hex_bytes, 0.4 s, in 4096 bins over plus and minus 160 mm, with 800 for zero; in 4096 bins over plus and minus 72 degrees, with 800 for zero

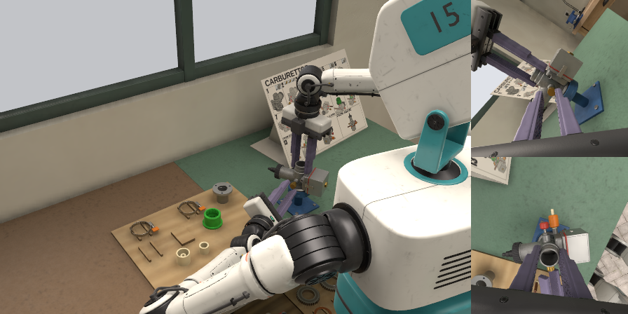R 189 772 1125, 0 100 0, 72 0 -70, 34. L 148 813 1069, 46 0 89, 57 76 -30, 22. Base. Camera 914, 0 55 83, 100 -1 0

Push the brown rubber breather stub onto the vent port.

80B7F47F37FA8019D0FFF6B86507776827638E2D4C800800800
